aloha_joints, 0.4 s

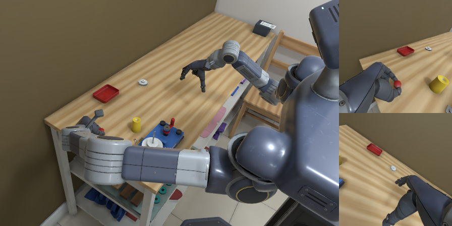R joints 64 55 -66 115 40 -92 33, 479 -269 157, 0 0 -100, 100 -8 0, 96, tips 15 -12 123, 23 106 124, 6 106 125, -10 40 66, -21 39 60. L joints 32 87 -132 53 9 34 136, 632 135 43, -17 -62 -76, -96 27 -1, 7, tips 15 -33 124, 15 -65 125, 6 -45 63, -10 -42 56, -22 -41 51. Torso joints 553. Base. Camera 79 620 820, 36 -66 -66, -80 -59 15
[0.559, 1.514, -2.301, 0.924, 0.149, 0.586, 2.372, 0.07, 0.015, -0.033, 0.124, 0.015, -0.065, 0.125, 0.006, -0.045, 0.063, -0.010, -0.042, 0.056, -0.022, -0.041, 0.051, 1.110, 0.963, -1.159, 2.006, 0.699, -1.613, 0.581, 1.00, 0.015, -0.012, 0.123, 0.023, 0.106, 0.124, 0.006, 0.106, 0.125, -0.010, 0.040, 0.066, -0.021, 0.039, 0.060, 0.553, 0.000, 0.000, 0.000]

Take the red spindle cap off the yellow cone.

[0.557, 1.467, -2.299, 0.898, 0.152, 0.586, 2.355, 0.00, 0.015, -0.046, 0.120, 0.017, -0.051, 0.121, 0.006, -0.045, 0.063, -0.011, -0.043, 0.056, -0.021, -0.041, 0.051, 1.110, 0.963, -1.159, 2.006, 0.698, -1.613, 0.581, 1.00, 0.015, -0.012, 0.123, 0.023, 0.106, 0.124, 0.006, 0.106, 0.125, -0.010, 0.041, 0.066, -0.021, 0.039, 0.060, 0.553, 0.000, 0.000, 0.000]
